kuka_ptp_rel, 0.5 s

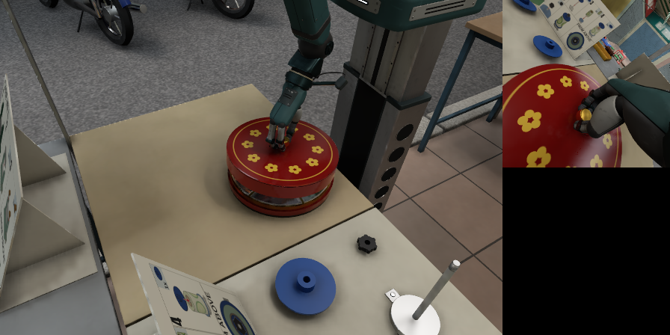R joints -23 68 141 -66 0, 333 135 121, 1 0 -100, 92 40 1, 18, tips 15 28 124, 24 61 125, 6 61 126. Torso joints 881. Base. Camera 700 705 701, -31 -64 -70, -90 44 1

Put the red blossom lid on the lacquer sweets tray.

PTP_REL {A1 -0.05, A2 0.53, A3 -2.10, A4 3.97, A5 -0.50}
GRIP(3.4)
